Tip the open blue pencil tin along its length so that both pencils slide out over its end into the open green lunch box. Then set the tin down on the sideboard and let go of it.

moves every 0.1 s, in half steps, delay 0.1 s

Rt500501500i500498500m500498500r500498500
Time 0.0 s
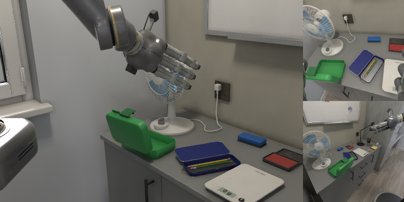C518 R506553489542547577579523443152t500408676i530590678m500590678r470590678e410448421

Rt500492495i500500499m500500499r500500499
Rt500506502i500487504m500487504r500487504
Rt500508503i500487504m500487504r500487504
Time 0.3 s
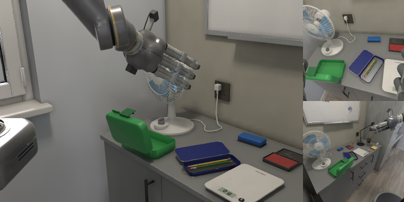C518 R506553489542547577579523443152t500407676i530589678m500589678r470589678e410448421

Rt500512505i500487504m500487504r500487504
Rt500509503i500487503m500487503r500487503
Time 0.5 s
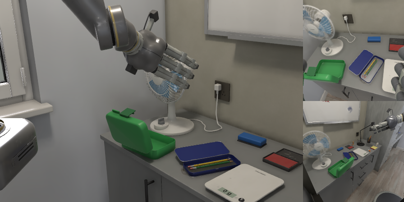C518 R506553489542547577579523443149t500409676i530581681m500581681r470581681e410448421

Rt500506502i500487503m500487503r500487503
Rt500505501i500487502m500487502r500487502
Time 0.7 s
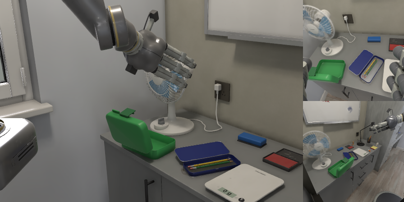C518 R506553489542547577579523443136t500415679i530575682m500575682r470575682e410448421

Rt500505501i500487502m500487502r500487502
Rt500506501i500487501m500487501r500487501
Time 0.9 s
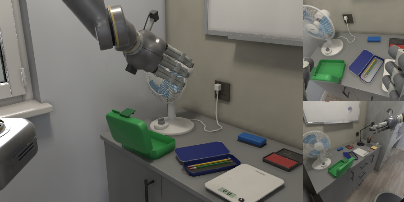C518 R506553489542547577579523443125t500418679i530566684m500566684r470566684e410448421

Rt500506501i500487501m500487501r500487501
Rt500506501i500487501m500487501r500487501
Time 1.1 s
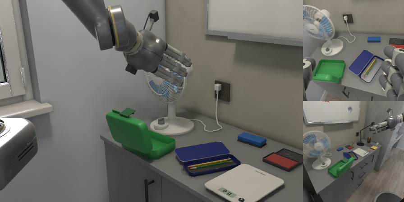C518 R506553489542547577579523443114t500421680i530559685m500559685r470559685e410448421

Rt500506501i500487500m500487500r500487500
Rt500506501i500487500m500487500r500487500
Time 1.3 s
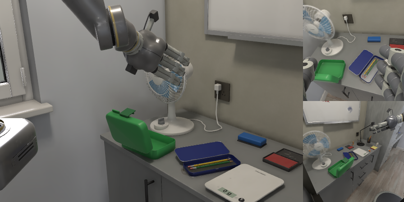C518 R506553489542547577579523443104t500424680i530551685m500551685r470551685e410448421

R501504501494496495500t500507500i500487499m500487499r500487499
R502512504488492486500t500507500i500487499m500487499r500487499
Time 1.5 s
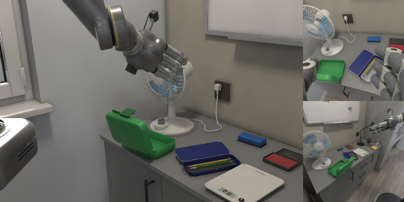C518 R506553489542547577579523443093t500427681i530544685m500544685r470544685e410448421

R503520508479486478500t500507499i500487498m500487498r500487498
R505528510472480472500t500508500i500487498m500487498r500487498
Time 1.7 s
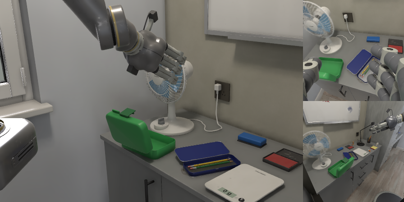C518 R506554490542549577582516445081t500432681i530536685m500536685r470536685e410448421

R506532511466474466500t500508499i500487497m500487497r500487497
R508536512459468462500t500509499i500488497m500488497r500488497
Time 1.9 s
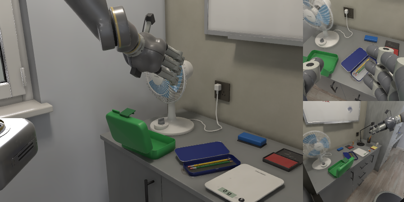C518 R506557491542552574587501451069t500436681i530529684m500529684r470529684e412449422

R509536514455464464500t500508499i500488497m500488497r500488497
R506538514455464467500t500508498i500488496m500488496r500488496
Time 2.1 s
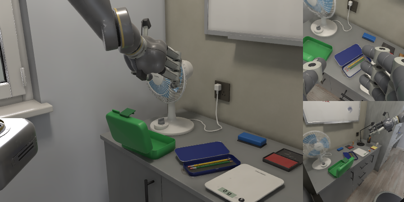C518 R507561492541558571591481463057t500441680i530521682m500521682r470521682e415449423

R508536512456462468500t500508498i500488496m500488496r500488496
R506536514456460471500t500508498i500490496m500490496r500490496
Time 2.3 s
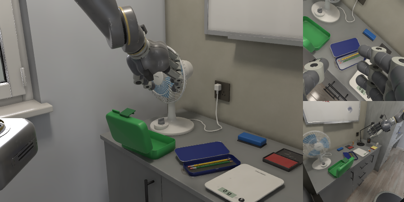C518 R508566493539564566591464481046t500445680i530514680m500514680r470514680e417449424

R508536512458460472500t500508497i500493496m500493496r500493496
R509536514458456472500t500507498i500495497m500495497r500495497
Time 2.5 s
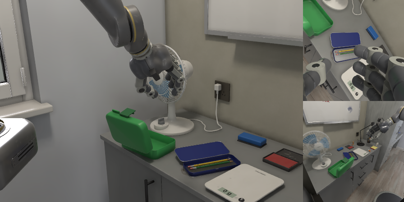C518 R509570495537571561588452502034t500450678i530507678m500507678r470507678e420450426

R508536515458454475500t500505498i500496497m500496497r500496497
R506536514459452476500t500503499i500497497m500497497r500497497
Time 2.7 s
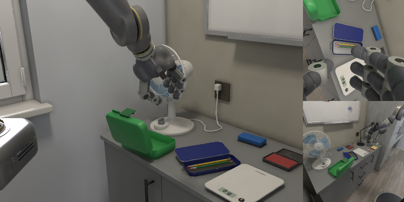C518 R510574496535576555580445525026t500454677i530504675m500504675r470504675e423451428

R506536514459450476500i500497497m500497497r500497497
R508538512461448478500i500497497m500497497r500497497
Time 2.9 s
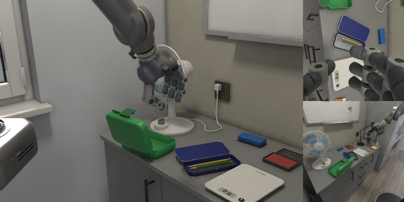C518 R511578498532581549568444548022t500456676i530502674m500502674r470502674e426452431

R509540514462446479500i500497497m500497497r500497497
R509540514464444480500i500497497m500497497r500497497
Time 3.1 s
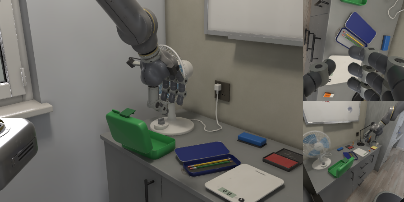C518 R511582499530585542551448569020t500457676i530500672m500500672r470500672e430454435

R508540515465442482500i500497497m500497497r500497497
R506540514465440482500i500498497m500498497r500498497
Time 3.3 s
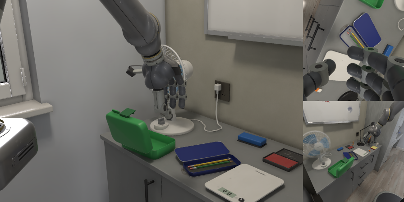C518 R512587501528589537530456584018t500457676i530498670m500498670r470498670e433456439

R506542514465440482500
R508544515467438483500m500499499r500499499
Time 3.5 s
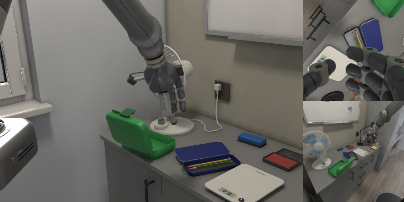C518 R513592502527591531506466594016t500457676i530497668m500497668r470497668e436458444

R511544515468436484500
R509544514470434486500
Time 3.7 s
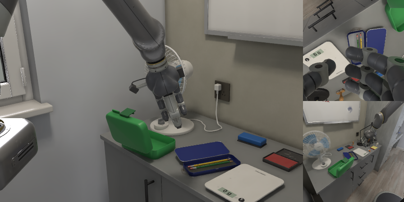C518 R514597504526593525481479596016t500457676i530496667m500496667r470496667e439461449

R508546515471432484500
R506550517471432484500
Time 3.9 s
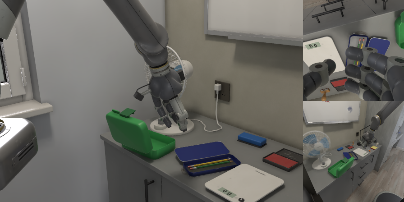C518 R515602505525595521456492589016t500457676i530496667m500496667r470496667e442464453

R506552517472432483500
R509554517472432483500
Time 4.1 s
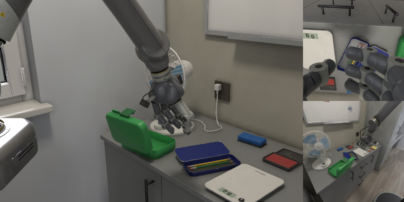C518 R516607507526595517433505574016t500457676i530496667m500496667r470496667e445467457

R511556518474432484500
R508562518475432483500
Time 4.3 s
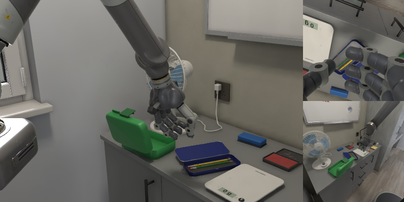C518 R517613509528595514417517553016t500457676i530496667m500496667r470496667e448471461

R509570519475432480500
R511578521475432480500
